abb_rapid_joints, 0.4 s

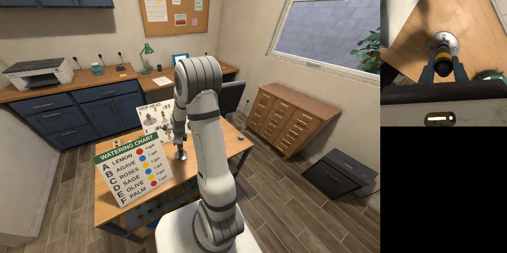R joints 1 26 122 0 31 -60, 497 -6 98, 1 0 -100, 86 -52 1, 33. Torso joints 506. Base. Camera 1 120 743, 68 -27 -68, -36 -93 0
MoveAbsJ [0.8,26.2,122.4,-0.1,30.9,-59.6], vmax, fine, tool0;
g_MoveTo 32.8;
Set_torso [505.6];
Set_base [0.0,0.0,0.0];

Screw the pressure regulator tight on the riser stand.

MoveAbsJ [0.9,26.1,122.8,0.2,30.5,-10.0], vmax, fine, tool0;
g_MoveTo 27.0;
Set_base [0.1,0.0,0.0];
